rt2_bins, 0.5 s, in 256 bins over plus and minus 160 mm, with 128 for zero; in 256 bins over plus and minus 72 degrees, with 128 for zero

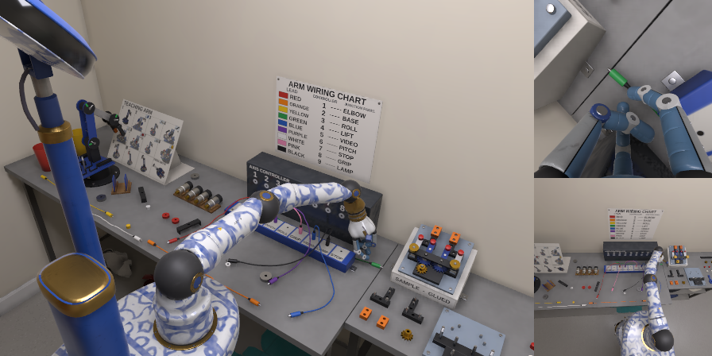R 716 -199 844, 9 -37 -92, -23 89 -38, 23, tips 0 28 102, 13 7 147, -13 8 147. Base. Camera -380 -597 1841, 67 52 -53, 62 -79 1

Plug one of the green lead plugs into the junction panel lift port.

0 124 118 109 121 126 131 213 128 128 128 128 128 128 128 128 128 128 128 128
